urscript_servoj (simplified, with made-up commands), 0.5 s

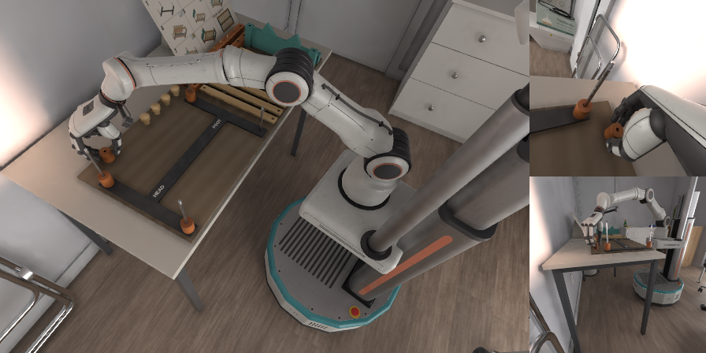R joints -28 51 56 11 49 -51, 746 448 826, -1 0 -100, 60 80 0, 35, tips 21 38 177, 34 94 178, 9 94 178, -14 57 94, -30 56 85. Torso joints 382. Base. Camera 60 635 1617, 27 -46 -84, -79 -61 8
servoj([-0.4815, 0.8846, 0.9687, 0.1853, 0.8568, -0.8981])
rq_move(190)
set_thumb([0.021, 0.038, 0.177])
set_index([0.034, 0.094, 0.178])
set_middle([0.009, 0.094, 0.178])
set_ring([-0.014, 0.057, 0.094])
set_little([-0.030, 0.056, 0.085])
set_torso([0.382])
set_base([0.000, 0.000, 0.0000])

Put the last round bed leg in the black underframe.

servoj([-0.4808, 0.8831, 0.9729, 0.1904, 0.8499, -0.9000])
rq_move(232)
set_thumb([0.022, 0.047, 0.175])
set_index([0.034, 0.085, 0.178])
set_middle([0.009, 0.086, 0.177])
